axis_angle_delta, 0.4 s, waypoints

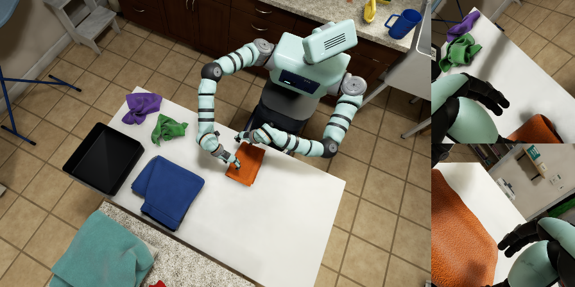R 622 -124 883, 8 24 -97, 4 97 24, 50, tips 13 8 105, 18 71 105, 4 71 105. L 486 -115 886, 0 11 -99, -6 99 11, 45, tips 12 -10 104, 18 -68 105, 4 -67 105. Base. Camera 972 -49 2014, -34 -16 -93, -45 89 1

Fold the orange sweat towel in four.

right position: -1.6 -1.9 3.6; rotation: -0.85 0.47 -0.24 7.8; gripper: 5.0; thumb: 0.0 0.0 0.0; index: 0.0 0.0 0.0; middle: 0.0 0.1 0.0
left position: -0.9 14.6 6.2; rotation: -0.24 -0.05 0.97 22.2; gripper: 4.5; thumb: 0.0 0.0 0.0; index: 0.0 0.0 0.0; middle: 0.0 0.0 0.0
base: 0.0 0.0 0.0
